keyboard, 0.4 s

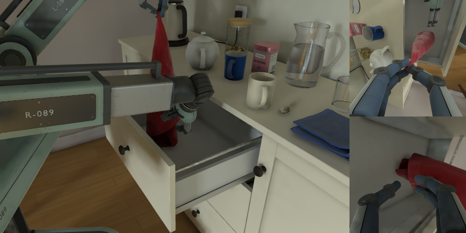R -1 470 789, -26 76 59, -53 -62 57, 27, tips 0 -23 145, 12 22 147, -12 22 146. L -51 139 900, 25 94 24, -82 34 -46, 0, tips 0 7 147, 12 -4 148, -12 -4 148. Camera 1225, 0 50 87, 100 0 0

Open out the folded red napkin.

R> d11 r3 s19 k2 e5 j7
